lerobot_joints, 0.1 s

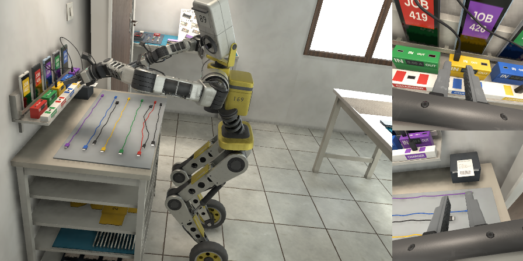R joints 116 73 -116 128 -140 53 65, 514 -271 204, 86 6 -51, 13 -99 10, 26. L joints 104 25 -107 82 -140 55 80, 692 116 229, 90 2 -44, 1 -100 -3, 22. Torso joints 295. Base. Camera 124 1548 792, -1 -89 -45, -99 -5 13
{"right_j1.pos": 116.1, "right_j2.pos": 72.7, "right_j3.pos": -116.3, "right_j4.pos": 128.0, "right_j5.pos": -139.7, "right_j6.pos": 52.7, "right_j7.pos": 64.9, "right_grip.pos": 23, "left_j1.pos": 103.8, "left_j2.pos": 25.0, "left_j3.pos": -106.7, "left_j4.pos": 81.6, "left_j5.pos": -139.7, "left_j6.pos": 54.9, "left_j7.pos": 79.7, "left_grip.pos": 20, "t1.pos": 295.3, "forward.pos": 0.0, "left.pos": 0.0, "turn_left.pos": 0.0}

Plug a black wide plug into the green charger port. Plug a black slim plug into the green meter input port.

{"right_j1.pos": 118.8, "right_j2.pos": 74.2, "right_j3.pos": -117.5, "right_j4.pos": 128.6, "right_j5.pos": -130.3, "right_j6.pos": 53.1, "right_j7.pos": 51.3, "right_grip.pos": 21, "left_j1.pos": 107.8, "left_j2.pos": 28.4, "left_j3.pos": -107.3, "left_j4.pos": 89.2, "left_j5.pos": -131.9, "left_j6.pos": 57.1, "left_j7.pos": 72.0, "left_grip.pos": 20, "t1.pos": 295.0, "forward.pos": 0.0, "left.pos": -0.1, "turn_left.pos": 0.0}
